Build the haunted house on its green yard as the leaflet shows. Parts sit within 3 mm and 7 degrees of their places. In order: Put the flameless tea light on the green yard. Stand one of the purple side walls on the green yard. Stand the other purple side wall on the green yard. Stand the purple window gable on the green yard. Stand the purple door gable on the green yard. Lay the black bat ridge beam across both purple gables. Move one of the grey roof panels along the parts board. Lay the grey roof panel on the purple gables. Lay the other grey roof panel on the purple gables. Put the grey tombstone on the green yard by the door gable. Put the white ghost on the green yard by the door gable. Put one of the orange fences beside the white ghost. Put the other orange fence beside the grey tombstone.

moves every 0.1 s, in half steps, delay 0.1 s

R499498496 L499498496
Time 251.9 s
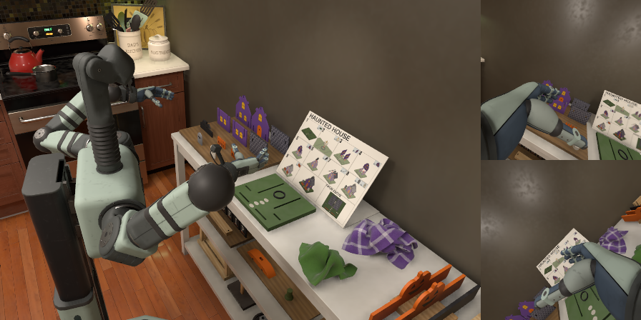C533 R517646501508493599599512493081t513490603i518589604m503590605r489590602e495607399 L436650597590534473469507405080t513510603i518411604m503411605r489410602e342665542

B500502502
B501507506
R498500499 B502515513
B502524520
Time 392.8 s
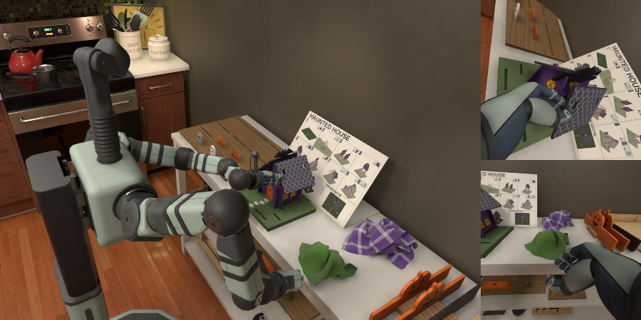C533 R543713438491570570599501511028t513519604i518559606m503560605r490560602e501619397 L547690530597513520523444421000t514467604i518453603m503455601r490445603e458686549

L491506507
L495500504
hold
L498498501
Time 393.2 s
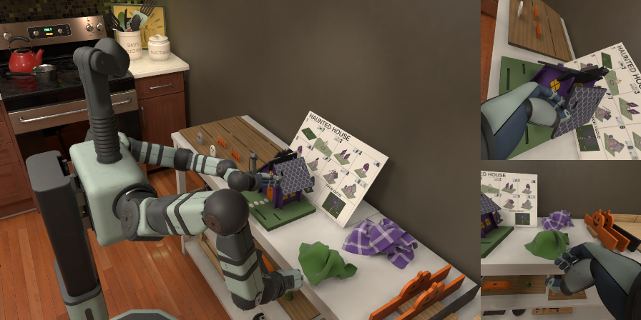C533 R543713438491570570599501511028t513519604i518559606m503560605r490560602e501619397 L546692531597513520524443421000t514467604i518453603m503455601r490445603e457688550

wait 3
L496498501
L494500502502498499500
L491502505506496500500
L491504507508496500500
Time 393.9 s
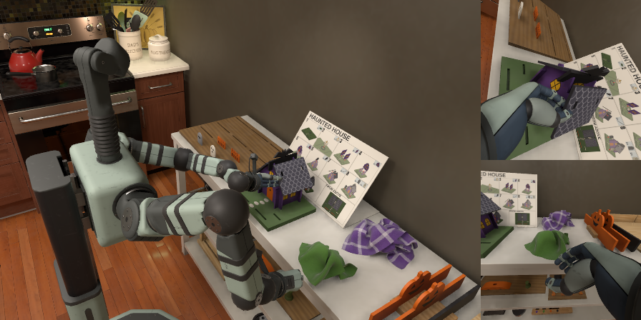C533 R543713438491570570599501511028t513519604i518559606m503560605r490560602e501619397 L546693531597513521525444421000t514467604i518453603m503455601r490445603e457687550

L490504507506496500500
L491504507
L493504506
L495502506
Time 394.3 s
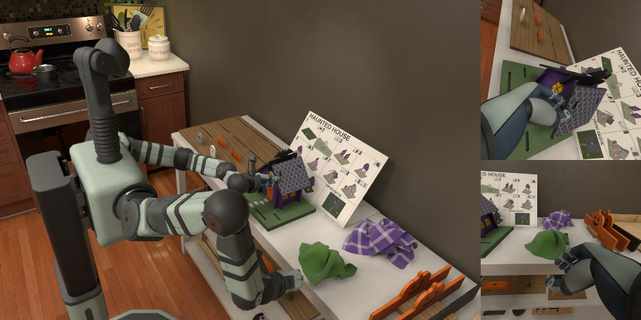C533 R543713438491570570599501511028t513519604i518559606m503560605r490560602e501619397 L545694532596512524527447419000t514467604i518453603m503455601r490445603e457687550

hold
L499498502
L499498502
L499498504502500499500
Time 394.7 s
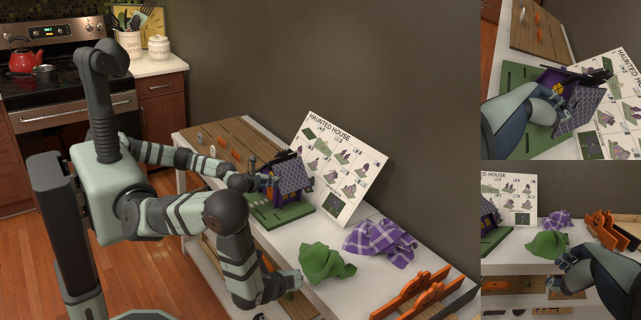C533 R543713438491570570599501511028t513519604i518559606m503560605r490560602e501619397 L545694533596512524527447419000t514467604i518453603m503455601r490445603e457687551

L499498504
hold
hold
L494500502
L494502502
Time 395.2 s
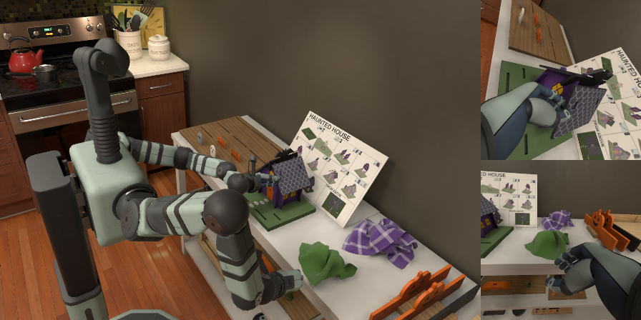C533 R543713438491570570599501511028t513519604i518559606m503560605r490560602e501619397 L545694533596512524527448419000t515467604i518453603m503455601r490445603e457687551

L494502502
L494502502
L494502502
L492500502
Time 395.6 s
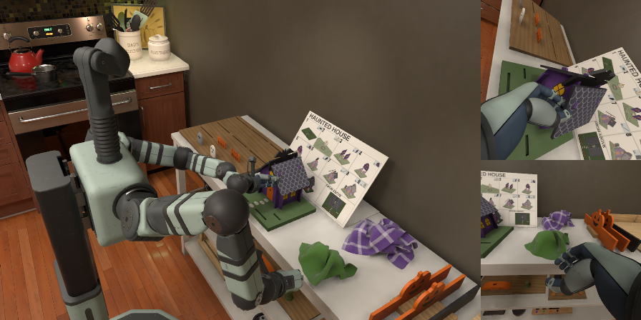C533 R543713438491570570599501511028t513519604i518559606m503560605r490560602e501619397 L544695534596512524527448419000t515467604i518453603m503455601r490445603e456687551

L493500504
L493502506
L495502506
L495502504
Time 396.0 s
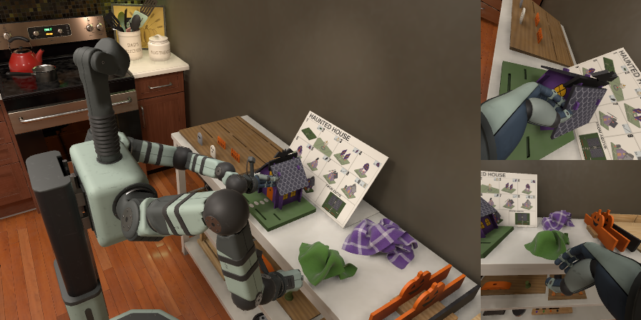C533 R543713438491570570599501511028t513519604i518559606m503560605r490560602e501619397 L543696535596512524527448419000t515467604i518453603m503455601r490445603e456688552

hold
hold
hold
hold
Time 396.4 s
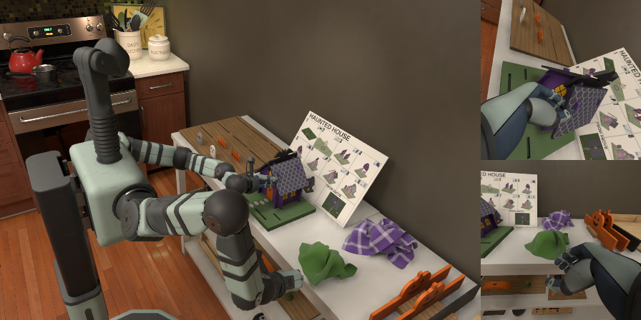C533 R543713438491570570599501511028t513519604i518559606m503560605r490560602e501619396 L543696535596512524526448419000t515467604i518453603m503455601r490445603e455688553

hold
Lt501488495i500506498m500504498
Lt500498500i500501500m500501500
Lt500501500i500499500m500499500r500499500
hold
Lt500500499i500499500m500498500r500498500
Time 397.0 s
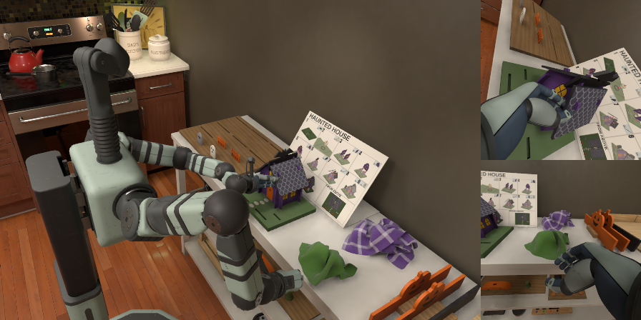C533 R543713438491570570599501511028t513519604i518559606m503560605r490560602e501619397 L543696535596512524527448419003t515469605i518452604m503455601r490445603e455688553

Lt500500499i500498500m500498500r500498500
Lt500503499i500496500m500496500r500495500
Lt499511499i500490501m500490502r500493500
Lt498513500i500489502m500489504
Lt498509501m500491504r500498500
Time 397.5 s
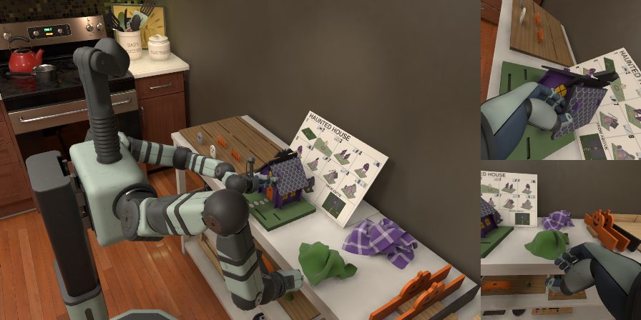C533 R543713438491570570599501511028t513519604i518559606m503560605r490560602e501619397 L543696535596512524527448419015t514475604i518446604m503448602r490439603e455688553

Li500494501
Li500494501r500502500
L496500501r500502500
L489500499i499495501
L480498495i499495500
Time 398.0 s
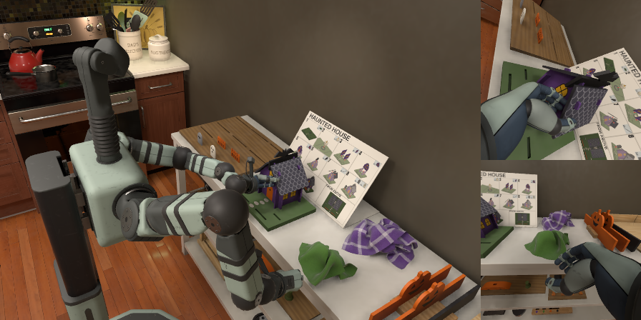C533 R543713438491570570599501511028t513519604i518559606m503560605r490560602e501619397 L543696534596512524527448419028t513482605i518439605m503441605r490439603e455688553

L465496487i499500500e491518498
L454496490502504501500i500503500e483526505
L447496505505510503500i501505500m500499500
L444498529509518504500
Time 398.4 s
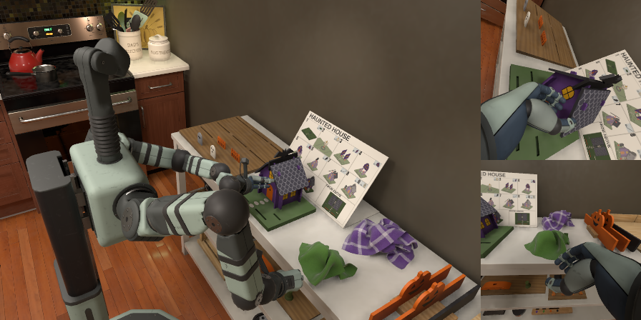C533 R543713438491570570599501511028t513519604i518559606m503560605r490560602e501619397 L537696532597512523526448418030t513482605i517437606m503441605r490440603e453692554

L443498556514526506500
L444498572517532510500
L444498579520536511500
L444498579519536509500
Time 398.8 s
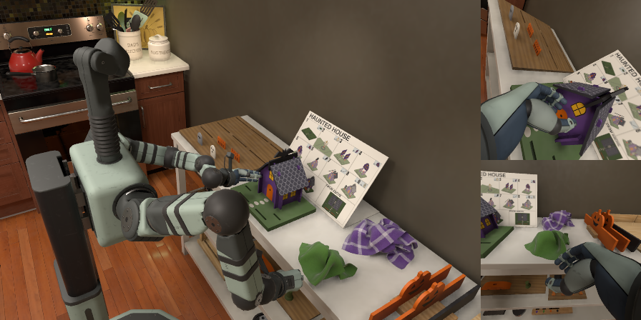C533 R543713438491570570599501511028t513519604i518559606m503560605r490560602e501619397 L525696542598516506513458410028t513482605i518440606m503440605r490440603e439696568

L444496579519536509500
L445496576522538510500
L445498576522538510500
L444500579520536511500
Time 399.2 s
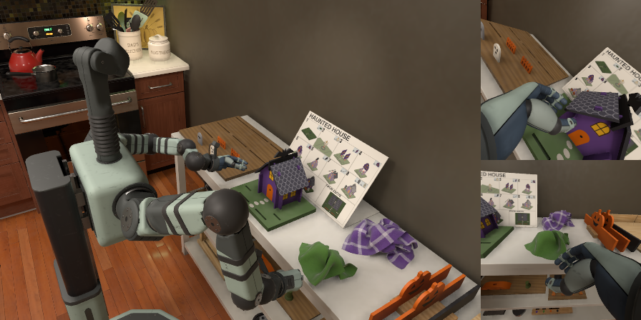C533 R543713438491570570599501511028t513519604i518559606m503560605r490560602e501619396 L513696557595525483490472404028t513482605i518440606m503440605r490440603e416689587

L442498581520536511500
L444496579520536511500
L444496579520538511500
L443498577520538511500
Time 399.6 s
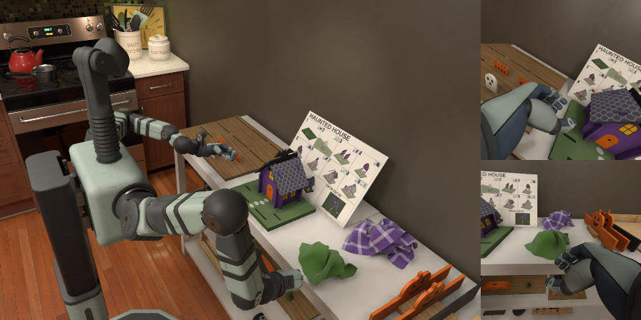C533 R543713438491570570599501511028t513519604i518559606m503560605r490560602e501619396 L501696573586537464467484407028t513481605i518440606m503440605r490440603e389670597

L445498576520538511500
L444498574520536511500
L446496574520536511500
L446496574520538511500
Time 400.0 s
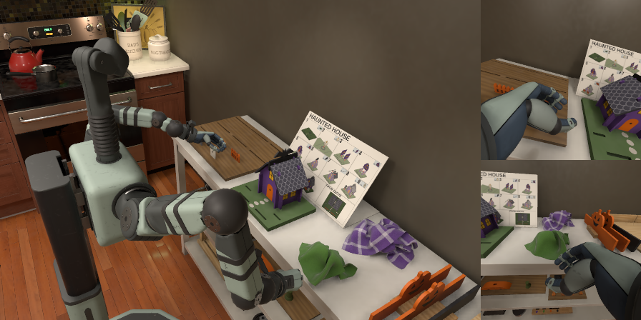C533 R543713438491570570599501511028t513519604i518559606m503560605r490560602e501619396 L489696588570550449444493417028t513481605i518440606m503440605r490440603e372663594

L446496574520538511500
L450498571520536511500
L454498565517534510500
L462498555515530508500
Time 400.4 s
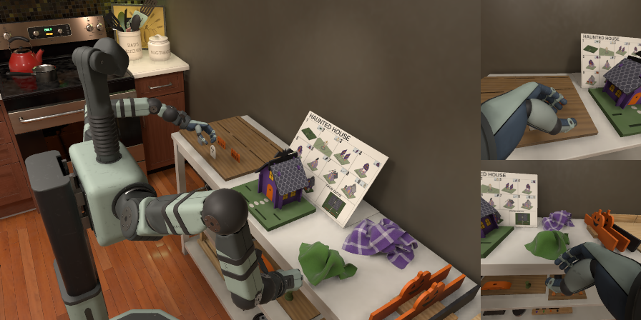C533 R543713438491571570599501511028t513519604i518559606m503560605r490560602e501619396 L477696604551563441425499434028t513481605i518440606m503440605r490440603e368660593

L471498537512520507500
L481498522507512504500
hold
hold
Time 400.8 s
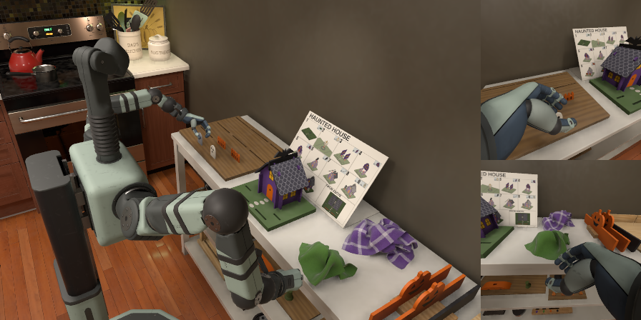C533 R543713438491571570599501511028t513519604i518559606m503560605r490560602e501619396 L470696613538570440415500447028t513481605i518440606m503440605r490440603e372659594

L499498498
hold
B501502500
B504511500
B508526499
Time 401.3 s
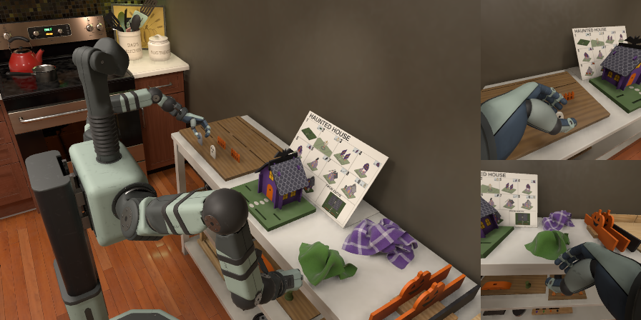C533 R543713438491570570599501511028t513519604i518559606m503560605r490560602e501619397 L470696613538570439415500447028t513481605i518440606m503440605r490440603e372659595

B513540499
B517550499
B519555500
L498500501 B518554499
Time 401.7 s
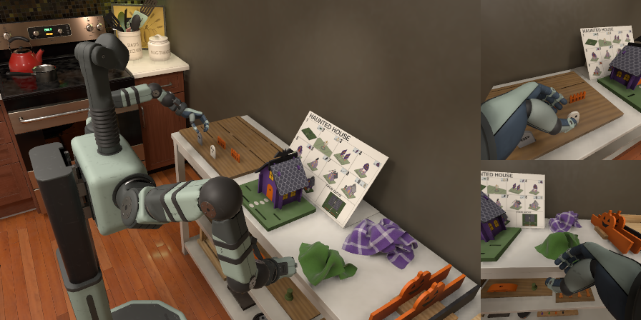C533 R539713453491570571599501511028t513519604i518559606m503560605r490560602e497618412 L466696628537570440415500448028t513481605i518440606m503440605r490440603e369659610

B516548499
B513538499
B508524500
B503510500
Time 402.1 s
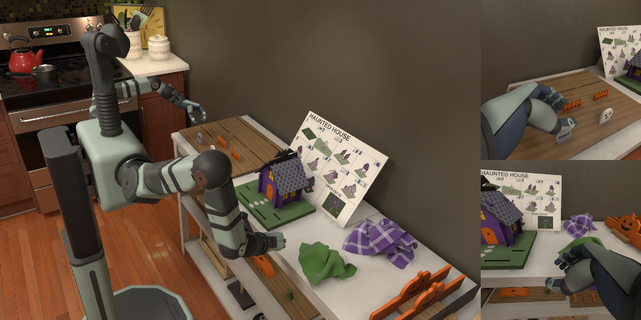C533 R534712476492571570599501511028t513519604i518559606m503560605r490560602e492619435 L461697652537570439415500448028t513481605i518440606m503440605r490440603e363659633

hold
hold
hold
hold
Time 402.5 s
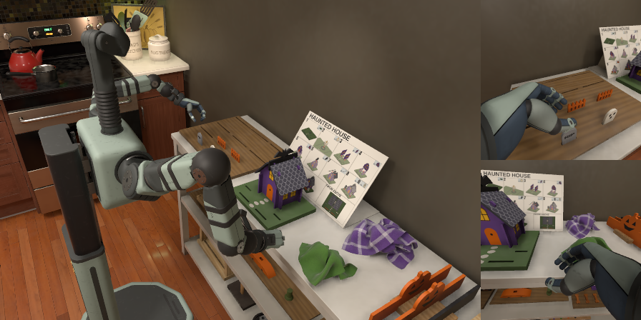C533 R534713476492570571599501511028t513519604i518559606m503560605r490560602e492619435 L461696651537570439415500448028t513481605i518440606m503440605r490440603e363659634

hold
hold
hold
hold
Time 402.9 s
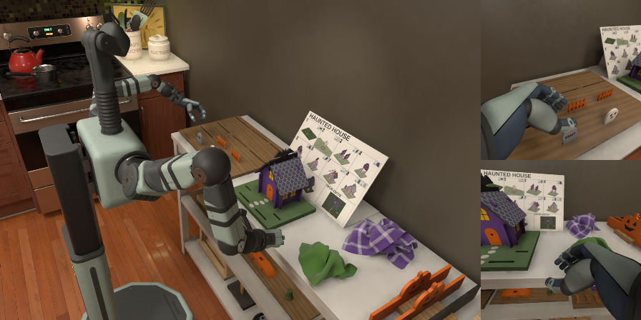C533 R534712477492571570599501511028t513519604i518559606m503560605r490560602e492619435 L461696652537570439415500448028t513481605i518440606m503440605r490440603e363659634

hold
L498502499
L498516501
L498532499
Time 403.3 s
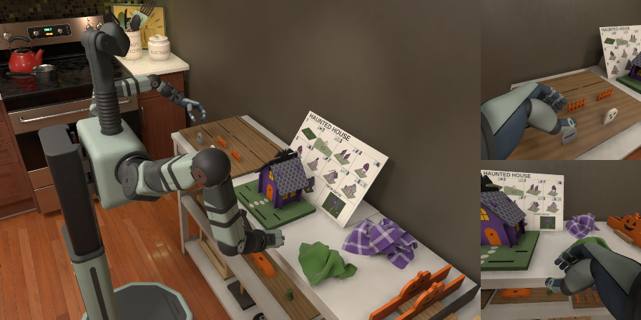C533 R534713477492571570599501511028t513519604i518559606m503560605r490560602e492619435 L461696652537570439415500448028t513481605i518440606m503440605r490440603e363659634

L498548499
L498556499
L498548499
L499530498
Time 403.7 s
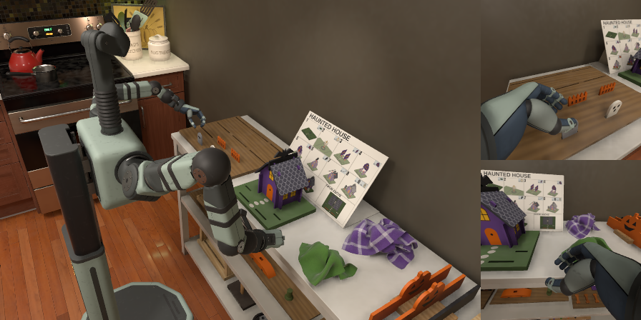C533 R534713477492571570599501511028t513519604i518559606m503560605r490560602e492619435 L461706652537570439415500448028t513481605i518440606m503440605r490440603e364661634

L499514498
hold
L498498499
hold
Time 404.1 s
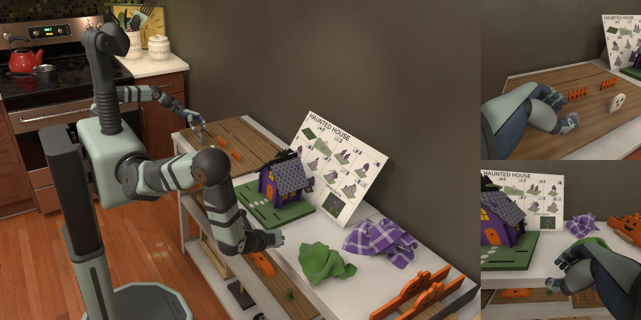C533 R534713477492571570599501511028t513519604i518559606m503560605r490560602e492619435 L461710652537570439415500448028t513481605i518440606m503440605r490440603e364662634

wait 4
L499498496
hold
L499500498
hold
hold
L499506496t500497500i500503500m500502500r500503500
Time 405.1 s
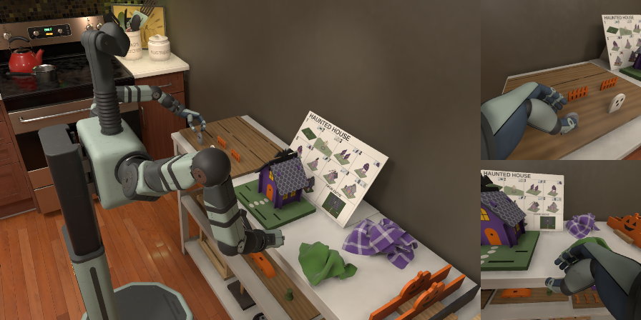C533 R534713477492571570599501511028t513519604i518559606m503560605r490560602e492619435 L461710652537570439415500448028t513481605i518440606m503440605r490440603e364662634

L501514496t500495500i500505500m500505500r500505500
L502524493502500499500t500494499i500503499m501501500
L504532491t500498500i500502500m500501500r500502500
L502528491t500499500i500501500m500501500r500501500
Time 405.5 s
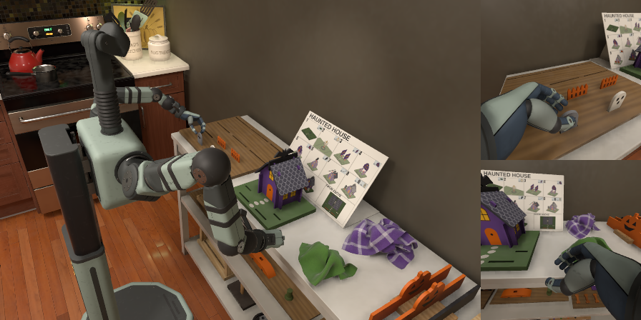C533 R534713477492571570599501511028t513519604i518559606m503560605r490560602e492619435 L462713651537570440415500448021t513478605i518444605m503443605r490444603e364663634

L500518494t500494498i499505499m500503499
L499510498t500499500i500501500m500501500
Lm500501500
hold
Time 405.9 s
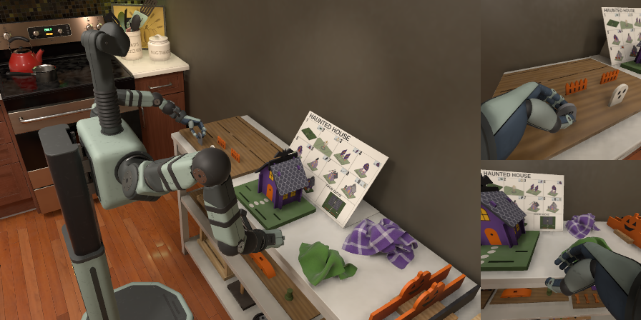C533 R534713477492571570599501511028t513519604i518559606m503560605r490560602e492619435 L462718650537571440415501448015t513474604i517447605m503445605r490444603e365664634

Lm500501500
Lt501494500i500503500m500504500
Lt501491499i500505499m500505498
Lt501491499i500505499m500506498
Lt501490498i500506498m500506498
